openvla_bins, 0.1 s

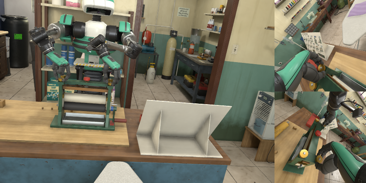R -387 -66 1188, -13 94 30, 99 15 -5, 20, tips 16 29 124, 23 65 125, 6 64 125, -10 41 57, -22 41 52. L -139 -48 1225, -12 94 31, -90 -24 36, 21, tips 15 -28 124, 23 -65 125, 6 -64 125, -10 -41 57, -22 -41 52. Base. Camera 630, 12 -94 -31

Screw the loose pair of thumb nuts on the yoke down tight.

128 128 128 128 128 128 13 129 129 128 128 128 128 128 128 128 128 128 128 128 128 128 128 128 128 128 128 128 16 128 126 128 128 128 128 128 129 128 127 127 128 128 128 128 128 128 128
